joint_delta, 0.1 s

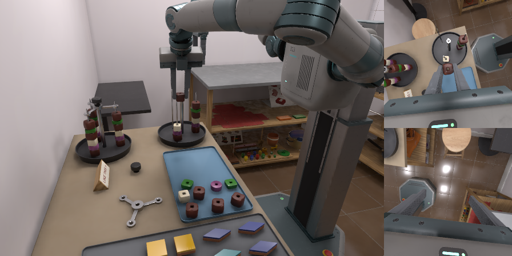R joints -6 114 17 124 -64 85 -142, 408 -444 237, 0 0 -100, 0 -100 0, 128. L joints 113 26 -105 94 -59 69 -35, 607 25 216, -4 -32 -95, -99 11 1, 30. Torso joints 678. Base. Camera 775 837 496, -23 -87 -44, -97 25 1

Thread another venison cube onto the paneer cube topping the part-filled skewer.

R501501501500502501500500 L504450501464512492511498 T499 B500500500
